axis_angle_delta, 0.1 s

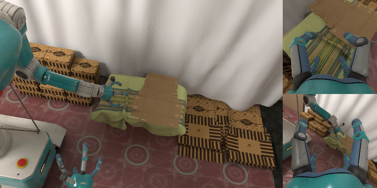R 457 -71 446, -31 94 -15, 90 25 -35, 126, tips 0 -73 123, 72 0 123, 0 72 123, -72 0 123. L 500 385 255, 64 47 -61, 76 -28 58, 90, tips 0 52 123, 51 0 123, 0 -51 123, -52 0 123. Camera 661 -401 1263, -4 63 -78, 99 15 7

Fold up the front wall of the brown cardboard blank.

right position: 0.0 0.0 0.0
left position: -0.4 0.5 -0.9; rotation: 0.17 0.21 -0.96 4.9; gripper: 8.9; thumb: 0.0 -0.1 0.0; index: 0.0 0.0 0.0; middle: 0.0 0.0 0.0; ring: 0.0 0.0 0.0
